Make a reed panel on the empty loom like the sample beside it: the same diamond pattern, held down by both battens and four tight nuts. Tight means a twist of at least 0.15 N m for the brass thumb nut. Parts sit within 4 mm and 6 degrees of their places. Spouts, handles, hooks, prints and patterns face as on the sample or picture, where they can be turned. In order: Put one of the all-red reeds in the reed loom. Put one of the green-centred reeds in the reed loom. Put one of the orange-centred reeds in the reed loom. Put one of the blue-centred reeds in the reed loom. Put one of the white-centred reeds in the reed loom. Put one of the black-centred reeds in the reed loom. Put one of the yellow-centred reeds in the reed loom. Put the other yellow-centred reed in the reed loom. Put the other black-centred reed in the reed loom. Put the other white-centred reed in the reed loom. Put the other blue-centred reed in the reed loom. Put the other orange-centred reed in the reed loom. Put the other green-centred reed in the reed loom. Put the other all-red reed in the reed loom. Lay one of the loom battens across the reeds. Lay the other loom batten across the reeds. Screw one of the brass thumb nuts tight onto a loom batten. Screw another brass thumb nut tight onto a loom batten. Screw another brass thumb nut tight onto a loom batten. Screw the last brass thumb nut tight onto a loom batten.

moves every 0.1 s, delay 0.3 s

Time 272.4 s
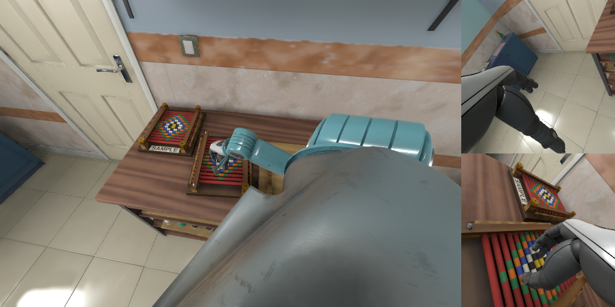C551 R495627344500600499440501580042t515518624i524576625m506575625e580594303 L386577214500600500579500438096t515512623i521394624m504394625e415537126 E448551

R546501527501489500500
R545501529500489500500
R545501529500489500500e519468502
R545502529500489500500e510485497
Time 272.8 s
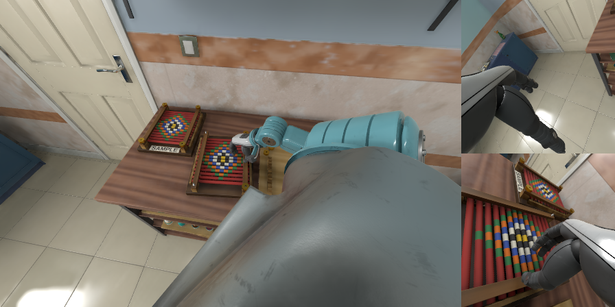C551 R514627353500600500428500569042t515518624i524576625m506575625e597578301 L386577214500600500579500438096t515512623i521394624m504394625e415537126 E448551

R543507527500491500500e500505492
R537516524e495513494
R527524517
R514525509
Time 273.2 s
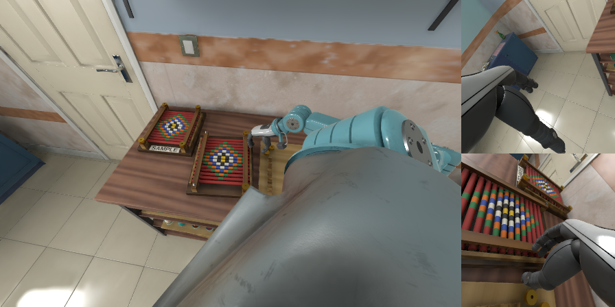C551 R533628365500600500418500557042t515518624i524576625m506575625e602570300 L386576214500600500579500438096t515512623i521394624m504394625e415537126 E448551

R505519502
R500509500
hold
hold
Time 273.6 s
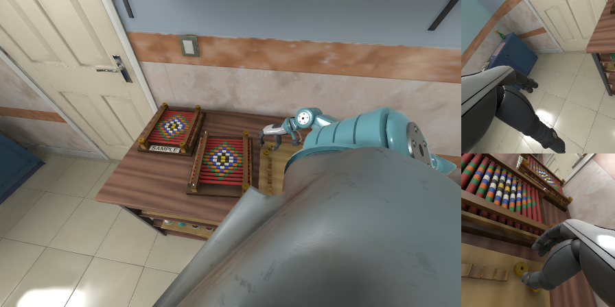C551 R543636371500600500416500555042t515518624i524576625m506575625e600574300 L386576214500600500579500438096t515512623i521394624m504394625e415537126 E448551

R500509499t500502500i500498500m500499500
R499517499t500508500i500493500m500493500
R499518500t500511500i500489500m500489500
R500514500t501509499i499496500m500496500
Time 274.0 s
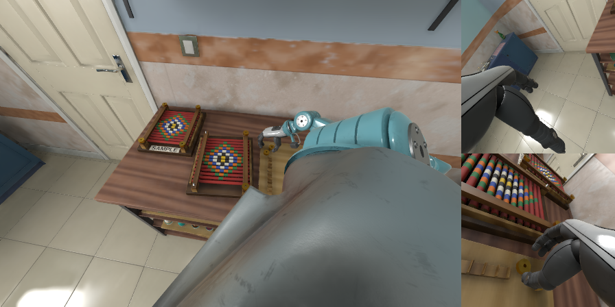C551 R543638371500600500416500555042t515518624i524576625m506575625e599575300 L386576214500600500579500438096t515512623i521394624m504394625e415537126 E448551

R500508500t500499500i500499500
R500504500i500497500m500497500
R500501500t501512497i499492498m500492498
Rt503529490i498485496m500485495
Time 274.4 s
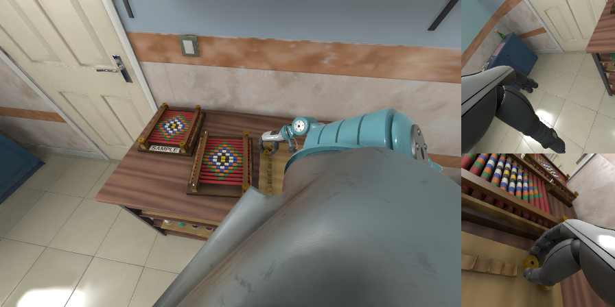C551 R542645371500600500416500555024t515528624i523568625m506568625e597577300 L386576214500600500579500438096t515512623i521394624m504394625e415537126 E448551

R500499500t505538483i498482493m499483492
Rt504535484
R500497500i497480493m499482492
R500494500t504532486i497481493
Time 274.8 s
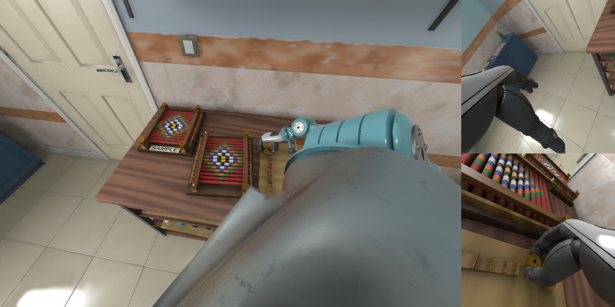C551 R542645371500600500416500555019t515530623i523565625m506564625e597577300 L386576214500600500579500438096t515512623i521394624m504394625e415537126 E448551

R500487500t503528488i497483494m501485493
R499479500t502524491i498487496m501488495
R495466501t502520494i497490497m501491497
R488457504500499499500t501516495i498492497m500492497
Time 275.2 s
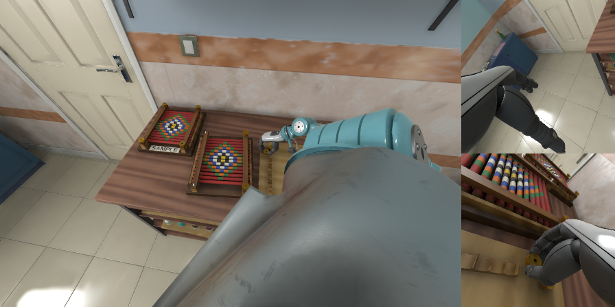C551 R542644371500600500416500555018t515530623i525564625m505563624e598576300 L386576214500600500579500438096t515512623i521394624m504394625e415537126 E448551

R472463509t501513496i498493498m500494497
R457476514t501511497i499494498m500495498
R447489517m500494498
R444496518500499501500t501516496i499491498m500492497
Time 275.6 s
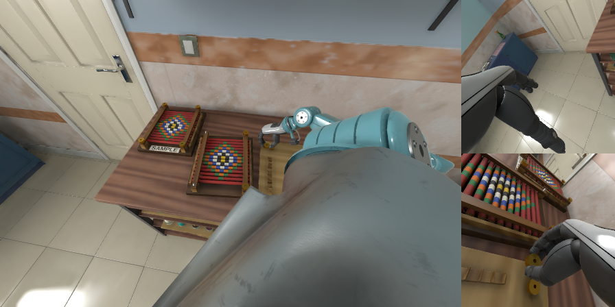C551 R539629372501600500416501554020t515529624i524564625m506564625e599571305 L386576214500600500579500438096t515512623i521394624m504394625e414537127 E448551

R444498518t502520493i498489497m500490496
R445498518t502522493m500490496
R446498518t502520493
R447499518t502518494i499490497m500491496
